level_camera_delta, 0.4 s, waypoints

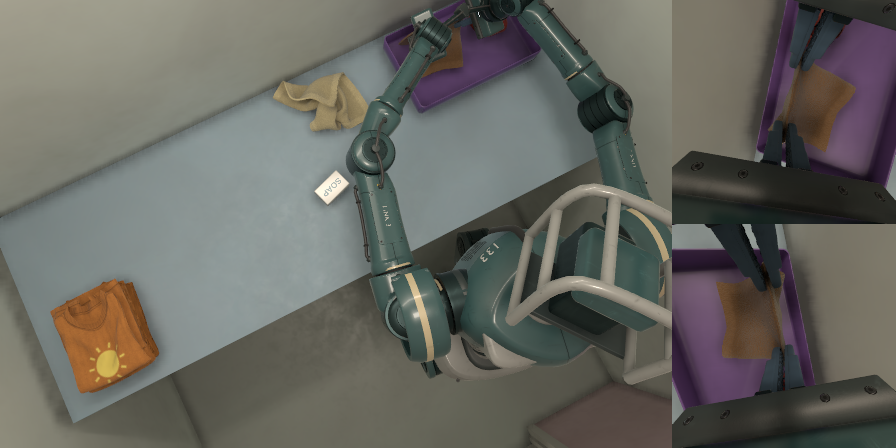R 313 1146 667, -37 89 26, -41 -41 82, 5. L 227 1143 624, 9 87 48, 41 41 -82, 7. Base. Camera 2061, 0 99 13, 100 0 0

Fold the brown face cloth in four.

R510440460487500493501 L510440460485500493499 B500500500
